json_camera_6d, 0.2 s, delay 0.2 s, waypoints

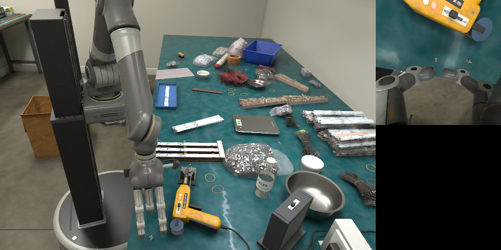R -127 252 844, -3 88 47, 23 46 -85, 14, tips 0 -19 157, 30 125 157, 0 18 160, -30 125 157. Base. Camera 727, 5 -84 -54
{"arm": {"position": [-0.127, 0.252, 0.844], "rotation": [0.972, -0.084, 0.220, 0.233, 0.463, -0.855], "gripper": 0.014, "thumb": [0.000, -0.019, 0.157], "index": [0.030, 0.125, 0.157], "middle": [0.000, 0.018, 0.160], "ring": [-0.030, 0.125, 0.157]}, "base": [0.000, 0.000, 0.000]}

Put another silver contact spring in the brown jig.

{"arm": {"position": [-0.128, 0.259, 0.850], "rotation": [0.971, -0.089, 0.222, 0.238, 0.458, -0.857], "gripper": 0.013, "thumb": [0.000, -0.020, 0.158], "index": [0.030, 0.124, 0.157], "middle": [0.000, 0.018, 0.160], "ring": [-0.030, 0.124, 0.158]}, "base": [0.000, 0.000, 0.000]}
